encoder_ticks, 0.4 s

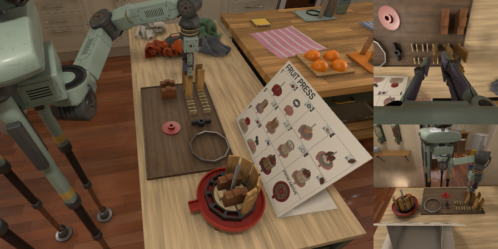R joints -63 106 68 104 69 107 147, 665 59 167, 0 0 -100, 26 96 0, 26. Torso joints 618. Base. Camera 301 -699 702, 30 64 -71, 91 -42 0
1336,3250,2818,3235,2828,3265,3723,26,618,0,0,2048

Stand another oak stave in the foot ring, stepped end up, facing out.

1319,3262,2873,3264,2831,3201,3729,26,617,0,0,2048
